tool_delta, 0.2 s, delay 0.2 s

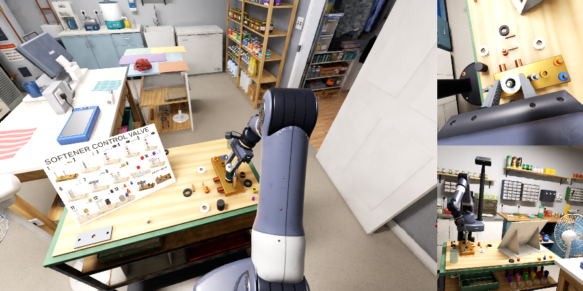R 53 615 532, -45 88 -15, -31 1 95, 40. Base. Camera 759, 0 68 73, 100 0 0

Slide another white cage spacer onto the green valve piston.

R478500540500500500461 B500500500
